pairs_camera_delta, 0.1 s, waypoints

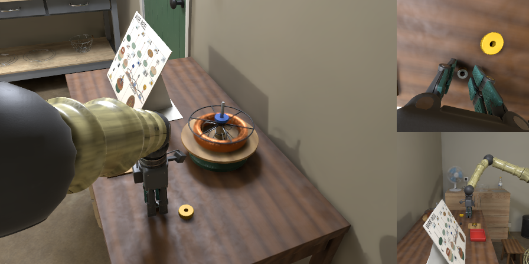R -110 182 868, -4 80 60, 28 59 -76, 38. Camera 697, 4 -80 -60

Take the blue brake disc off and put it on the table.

position x=+5 y=-32 z=-17 rotation rx=+0.1 ry=+0.2 rz=+0.0
